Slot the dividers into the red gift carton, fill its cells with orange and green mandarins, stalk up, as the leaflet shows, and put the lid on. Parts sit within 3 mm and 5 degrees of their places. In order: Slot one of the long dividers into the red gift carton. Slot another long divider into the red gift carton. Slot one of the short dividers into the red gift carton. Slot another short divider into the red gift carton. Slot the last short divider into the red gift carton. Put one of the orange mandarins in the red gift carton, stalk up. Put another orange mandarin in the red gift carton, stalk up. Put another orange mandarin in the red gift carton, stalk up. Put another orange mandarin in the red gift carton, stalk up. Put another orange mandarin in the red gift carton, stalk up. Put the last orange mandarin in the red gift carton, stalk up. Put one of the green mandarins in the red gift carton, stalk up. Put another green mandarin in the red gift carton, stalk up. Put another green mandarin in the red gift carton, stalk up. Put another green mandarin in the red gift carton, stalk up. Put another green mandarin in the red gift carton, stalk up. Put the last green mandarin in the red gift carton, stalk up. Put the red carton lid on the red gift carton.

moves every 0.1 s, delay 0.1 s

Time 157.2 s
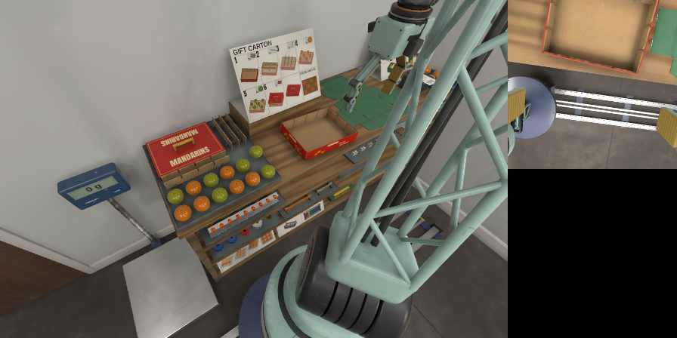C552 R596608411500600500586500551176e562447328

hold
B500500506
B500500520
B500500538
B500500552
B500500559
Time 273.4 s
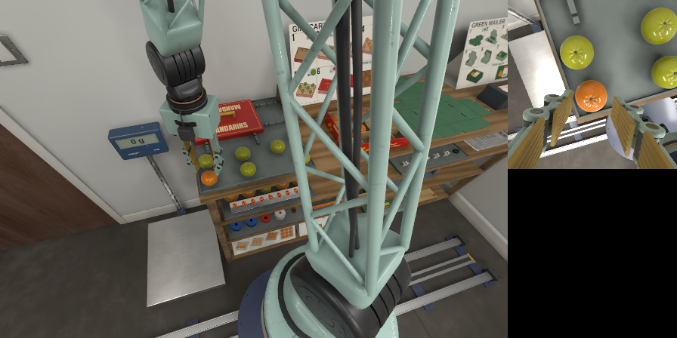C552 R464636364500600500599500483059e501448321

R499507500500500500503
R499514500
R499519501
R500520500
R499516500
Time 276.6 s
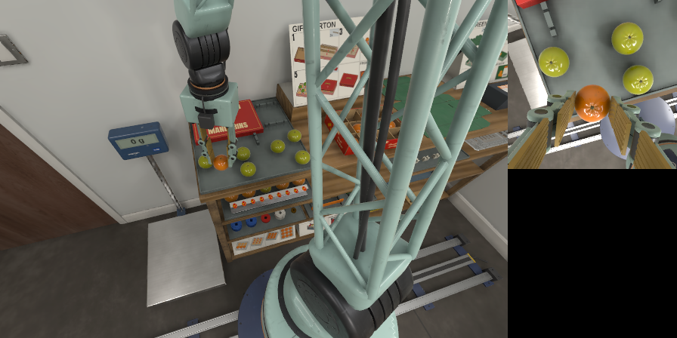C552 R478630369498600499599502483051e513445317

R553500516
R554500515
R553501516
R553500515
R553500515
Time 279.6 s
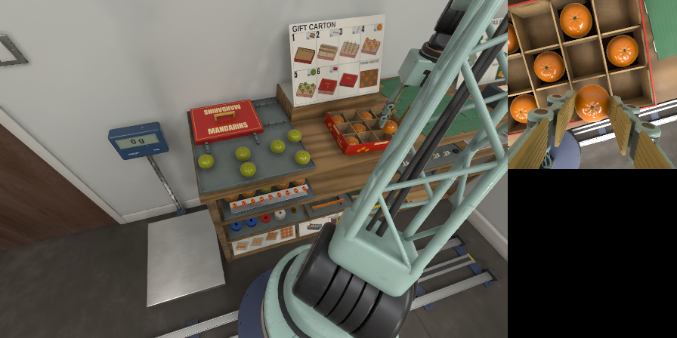C552 R632633414499600500599501483051e588462347

hold
R500501500
R500507499
R500514499
R500519500
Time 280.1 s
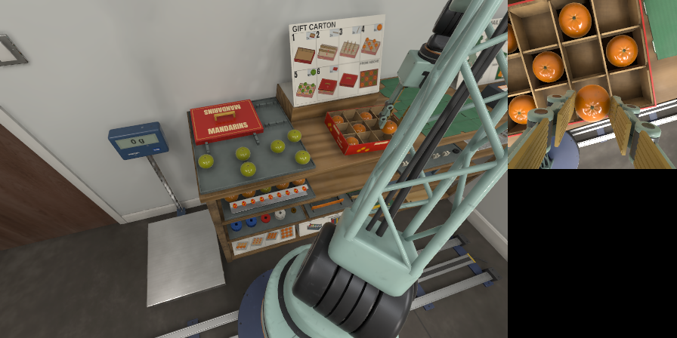C552 R632634414500600500599500483051e588462348

R500520500
R500517500
R500511500
R500504500
R500501500
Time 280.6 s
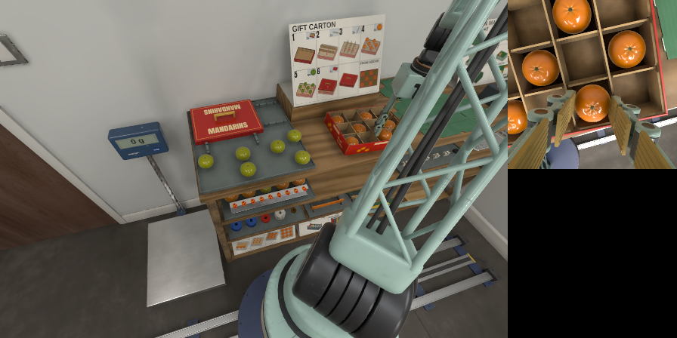C552 R632643414500600500599500483051e592466353

hold
hold
R500500500500500500510
hold
hold
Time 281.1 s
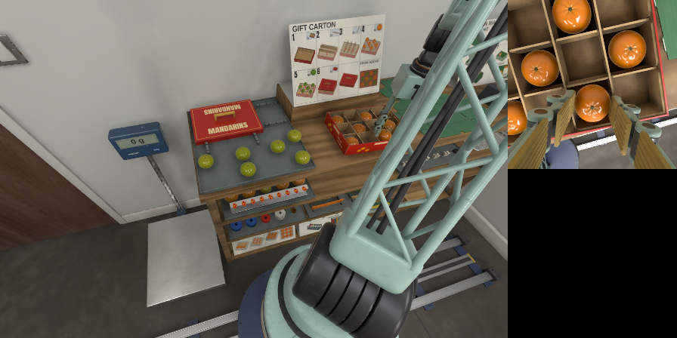C552 R632644414500600500599500483057e592466353

hold
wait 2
R500491500
R498482500
R488476500
R475478501
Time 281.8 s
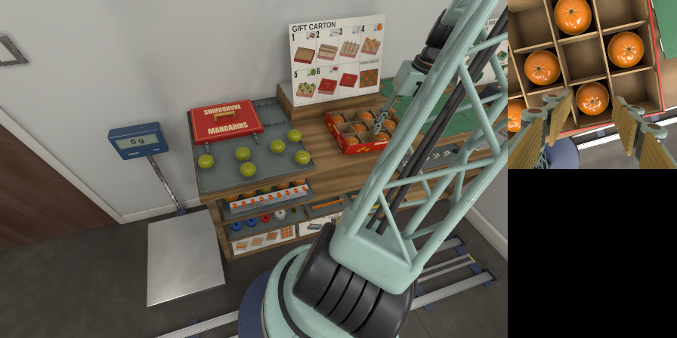C552 R632640414500600500599500483061e590464351

R460483502
R450490502
R445496502
R444499502
R444500502
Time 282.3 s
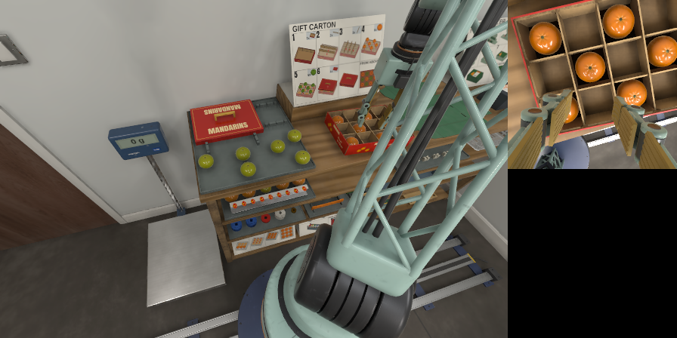C552 R610632415502600500599499483061e575457346

R443500501
R444500501
R443501502
R443500502
R444501501
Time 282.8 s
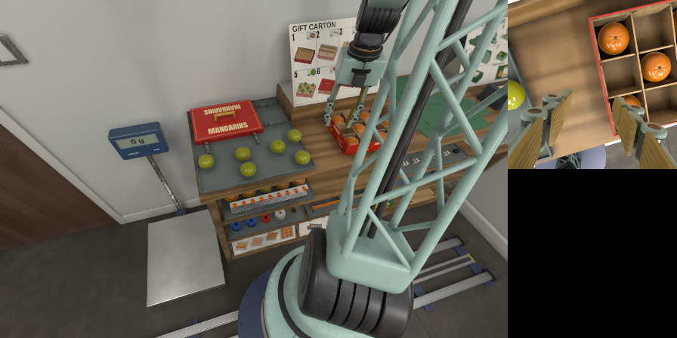C552 R579632416502600500599498483061e558454345

R445502501
R448504502
R455506501
R464508501
R477509501
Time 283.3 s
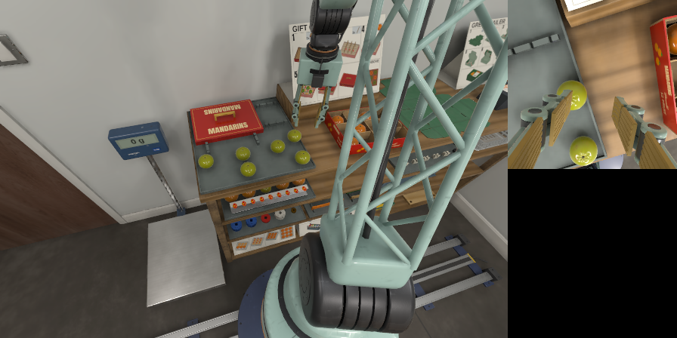C552 R550633417503600500599497483061e544453347

R489509500
R497506500
hold
hold
R499506500
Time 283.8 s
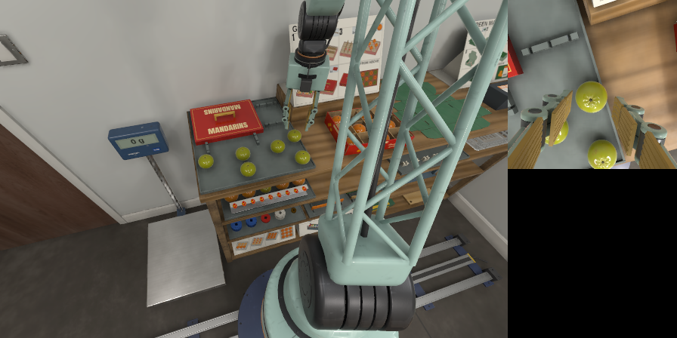C552 R544636417501600500599499483061e542455349

R498514499
R499520499
R500520499
R500516500
R500511500
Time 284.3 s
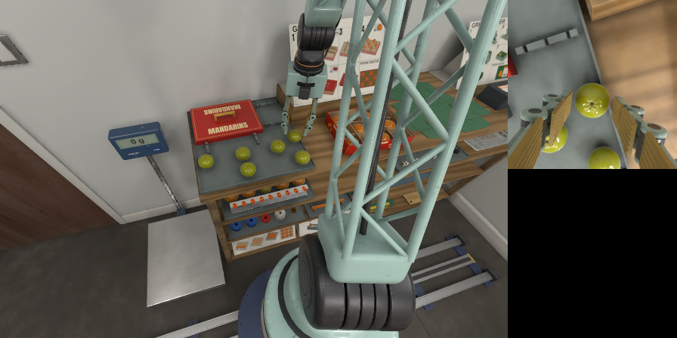C552 R543644416500600500599500483062e542458356

R500505500
hold
hold
hold
R500500500500500500488
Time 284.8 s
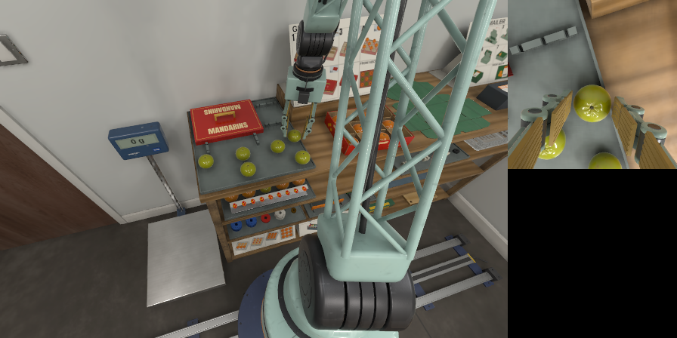C552 R543647417500600500599500483062e542460358

hold
hold
hold
hold
hold
R500492500500500500496
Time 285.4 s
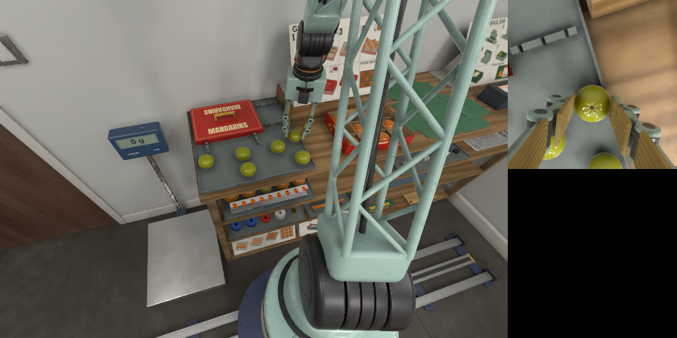C552 R543647417500600500599500483052e542460358

R501482501
R505470501
R511466504
R524471510
R538481517
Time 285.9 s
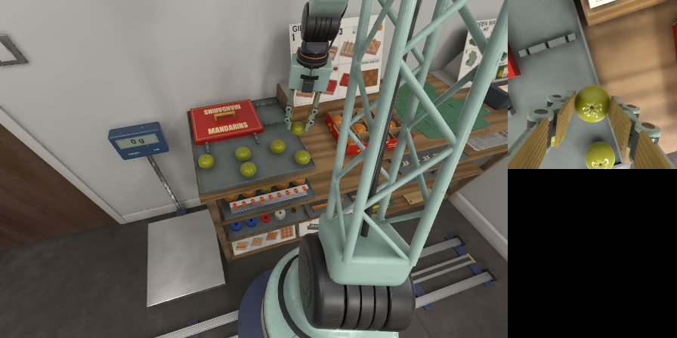C552 R546635417500600501599500483051e543454349

R548491520
R551496521
R553500522
R553500521
R553501522
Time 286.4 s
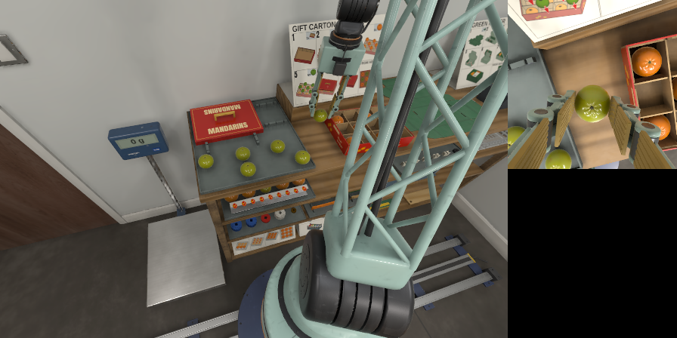C552 R570629428498600499599502483051e556457351

R552501522
R552502521
R550503520
R542505517
R533507514
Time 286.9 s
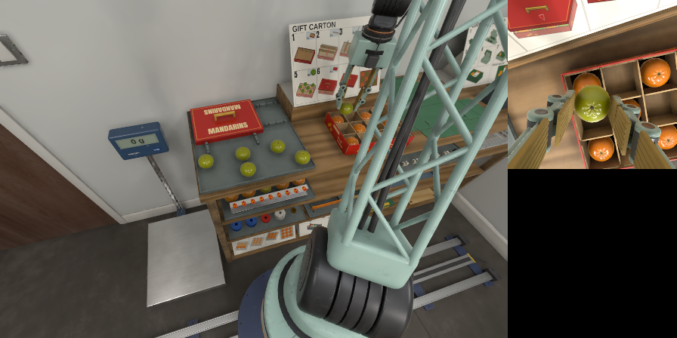C552 R598630439498600499599502483051e571464359

R522508509
R512508505
R505505502
hold
hold
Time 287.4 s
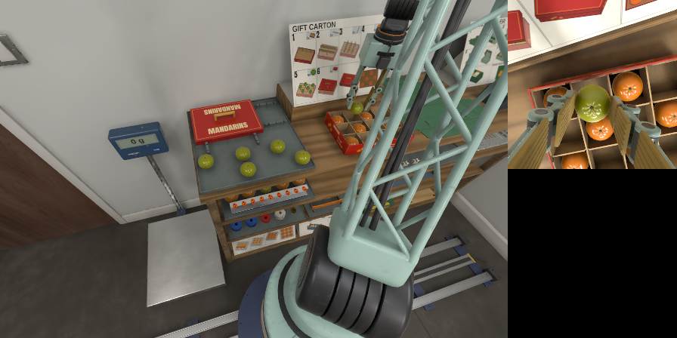C552 R609633444499600500599500483051e577468364

hold
R500507499
R500515499
R500520500
R500520500
